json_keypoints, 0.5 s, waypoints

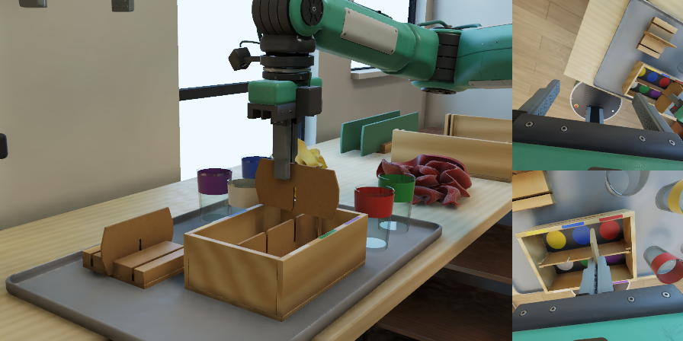R 519 -207 144, 0 -1 -100, -23 -97 1, 2. L 603 92 355, 0 0 -100, 0 -100 0, 110. Base. Camera 255 534 331, 37 -90 -23, -92 -38 1
{"right": {"points": [518.7, -206.5, 264.2, 521.3, -196.6, 144.2, 516.3, -217.9, 144.3]}, "left": {"points": [602.8, 91.6, 475.0, 602.6, 26.8, 355.0, 602.5, 156.8, 355.1]}, "base": [0.0, 0.0, 0.000]}

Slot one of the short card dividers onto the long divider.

{"right": {"points": [518.8, -206.5, 239.2, 521.1, -197.5, 119.2, 516.5, -217.0, 119.3]}, "left": {"points": [602.5, 92.0, 475.5, 602.4, 27.1, 355.5, 602.3, 157.1, 355.6]}, "base": [-0.4, 0.1, 0.000]}
